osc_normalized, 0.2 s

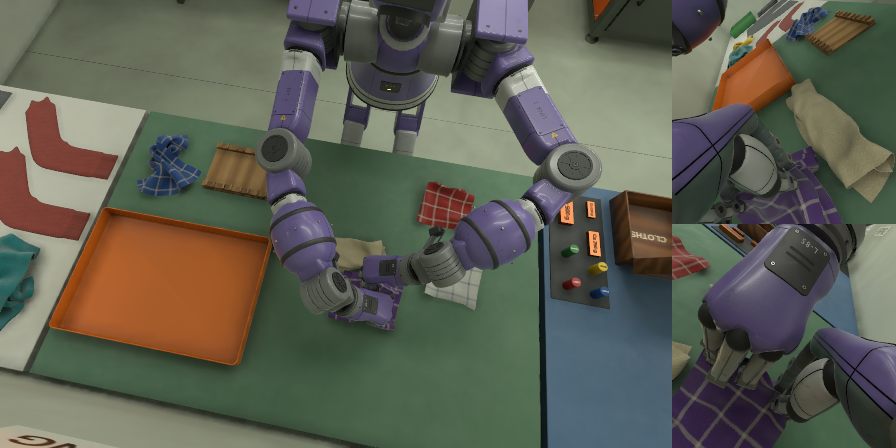R 615 45 92, 0 0 -100, -4 100 0, 0, tips 16 38 125, 21 52 126, 4 51 126, -13 47 122. L 534 43 93, 1 -1 -100, -7 100 -1, 1, tips 15 -36 125, 22 -51 126, 4 -52 126, -13 -48 122. Base. Camera 777 -23 971, -37 -5 -93, -19 98 2

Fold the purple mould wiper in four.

[0.001, 0.013, 0.113, -0.001, 0.000, -0.010, 1.00, 0.000, 0.000, 0.000, 0.000, 0.000, 0.000, 0.000, 0.000, 0.000, 0.000, 0.000, 0.000, -0.001, 0.022, 0.115, 0.008, 0.006, -0.032, 1.00, 0.000, 0.000, 0.000, 0.000, 0.000, 0.000, 0.000, 0.000, 0.000, 0.000, 0.000, 0.000, 0.000, 0.000, 0.000]
